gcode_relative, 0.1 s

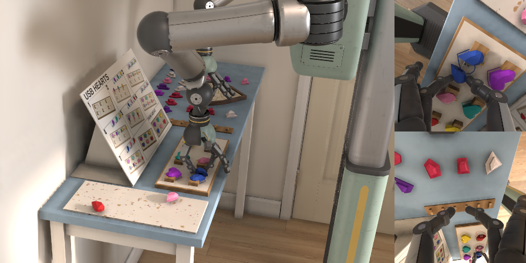R 425 -330 893, -7 14 -99, -100 1 7, 19, tips 0 -19 144, 23 103 129, 0 18 146, -23 99 132. L 348 65 833, -5 -1 -100, 91 41 -5, 21, tips 0 19 145, 23 -78 145, 0 -19 146, -23 -87 141. Base. Camera 77 1500 1669, 17 -88 -44, -97 -22 5

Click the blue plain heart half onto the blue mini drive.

T1 G91 G1 X0.0 Y0.0 Z0.0 A0.0 B0.0 C0.0 S19.0
T2 G91 G1 X1.0 Y1.0 Z-0.1 A0.1 B0.1 C1.0 S6.2
